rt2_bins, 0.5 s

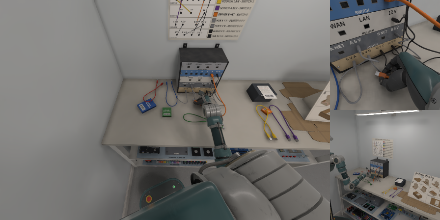R 508 -419 12, 62 24 -75, 37 -93 1, 2, tips 17 35 123, 16 60 124, 6 44 69, -10 41 61, -21 40 56. Base. Camera 118 -31 633, 53 -21 -82, -37 -93 0

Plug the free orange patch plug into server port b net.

0 125 129 142 128 128 128 255 128 129 128 128 127 128 128 128 125 127 128 125 127 129 126 128 128 128
